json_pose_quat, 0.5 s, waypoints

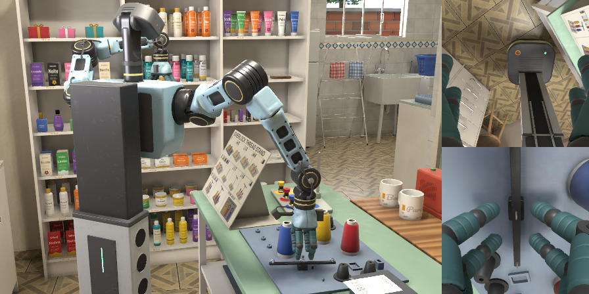R -20 -589 66, 0 0 -100, 91 42 0, 28, tips 19 -22 131, 19 22 131, -19 22 131, -19 -22 131. L 472 146 418, 0 0 -100, 0 -100 0, 112, tips 19 66 131, 19 -66 131, -19 -66 131, -19 66 131. Base. Camera -1237 -873 672, 89 39 -24, 40 -92 -1
{"right": {"position": [-0.020, -0.589, 0.066], "rotation": [0.000, 0.538, 0.843, -0.002], "gripper": 0.028, "thumb": [0.019, -0.022, 0.131], "index": [0.019, 0.022, 0.131], "middle": [-0.019, 0.022, 0.131], "ring": [-0.019, -0.022, 0.131]}, "left": {"position": [0.472, 0.146, 0.418], "rotation": [0.001, -1.000, 0.000, 0.001], "gripper": 0.112, "thumb": [0.019, 0.066, 0.131], "index": [0.019, -0.066, 0.131], "middle": [-0.019, -0.066, 0.131], "ring": [-0.019, 0.066, 0.131]}, "base": [0.000, 0.000, 0.000]}

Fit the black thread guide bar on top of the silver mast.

{"right": {"position": [-0.019, -0.588, 0.036], "rotation": [0.000, 0.535, 0.845, -0.002]}, "left": {"rotation": [0.000, -1.000, 0.000, 0.001]}}
